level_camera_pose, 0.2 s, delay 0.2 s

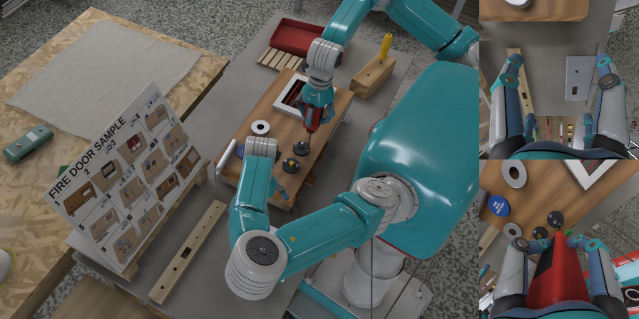R 194 959 855, -1 100 -3, 88 0 -47, 35, tips 0 -24 121, 24 0 122, 0 24 122, -24 0 122. L 40 1025 621, 0 100 0, 96 0 26, 126, tips 0 73 123, 73 0 123, 0 -73 123, -73 0 123. Base. Camera 1229, -1 80 60, 100 1 0
R549740464499600497588500453035t500500500i500500500m500500500r500500500 L510756405500600500596500526126t500500500i500500500m500500500r500500500 B500500500

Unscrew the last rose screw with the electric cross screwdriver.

R549741464500600497588499453020t500530481i458501467m500458467r542500467 Li500500499
